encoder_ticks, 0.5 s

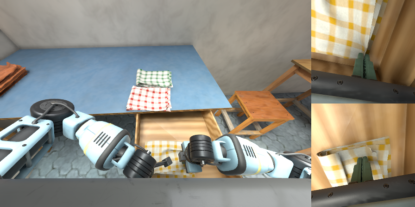R joints 66 41 -74 132 -134 96 170, 298 -138 689, -1 5 -100, -100 -4 1, 0. L joints 100 16 -111 131 57 -82 33, 248 34 710, 1 -4 -100, -100 -5 0, 3. Torso joints 357. Base. Head 0 52. Camera 207 0 1251, 62 0 -78, 0 -100 0
2796,2514,1203,3553,522,3140,3981,0,3190,2234,788,3537,2691,1112,2423,3,357,0,0,2048,2047,2636

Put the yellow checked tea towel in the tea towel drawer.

2780,2536,1203,3600,516,3153,4000,32,3191,2234,789,3537,2692,1112,2422,6,357,0,0,2048,2046,2635
